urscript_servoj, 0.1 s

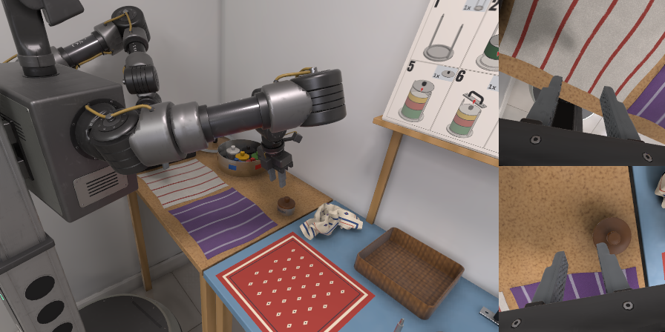R joints 114 49 -122 118 -68 -8 -9, 510 -361 902, 25 -7 -97, -26 -97 0, 36. L joints 115 -8 -108 128 -62 4 44, 332 0 908, 8 0 -100, 0 -100 0, 46. Torso joints 676. Base. Camera -222 -756 1418, 71 50 -49, 59 -80 5
servoj([1.9813, 0.8599, -2.1328, 2.0606, -1.1905, -0.1395, -0.1624]) # right
rq_move(173) # right
servoj([2.0101, -0.1435, -1.8823, 2.2357, -1.0736, 0.0641, 0.7664]) # left
rq_move(148) # left
set_torso([0.676])
set_base([0.000, 0.000, 0.0000])

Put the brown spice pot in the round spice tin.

servoj([1.9884, 0.9525, -2.1466, 2.0637, -1.1963, -0.1525, -0.2508]) # right
servoj([2.0100, -0.1421, -1.8828, 2.2364, -1.0735, 0.0641, 0.7655]) # left
